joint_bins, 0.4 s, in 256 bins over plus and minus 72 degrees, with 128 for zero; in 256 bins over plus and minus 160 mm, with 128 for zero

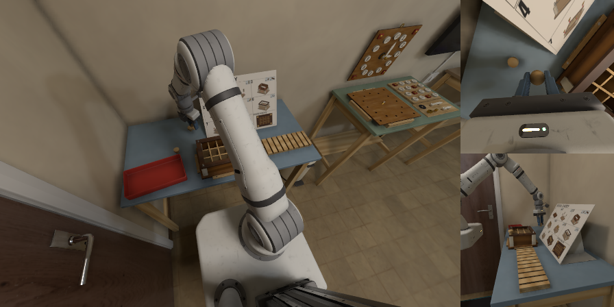R joints -18 42 93 -8 43 77, 631 158 101, 6 -9 -99, -80 -60 0, 28. Torso joints 538. Base. Camera -8 132 738, 54 -15 -83, -26 -97 0

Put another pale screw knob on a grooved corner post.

141 113 149 130 117 87 0 128 128 128 128
